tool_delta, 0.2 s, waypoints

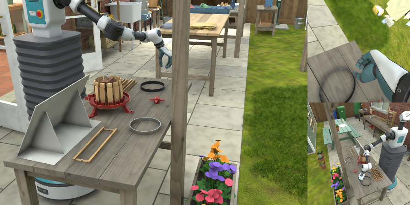R 62 599 1991, -20 98 -1, 96 20 18, 16, tips 15 31 124, 21 62 125, 4 63 126, -13 63 122, -28 65 109. Base. Camera 1509, 0 40 92, 100 1 0

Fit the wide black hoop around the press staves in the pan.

R510496512502492482501t500500500m500500500r500500500l500500500 B500500500
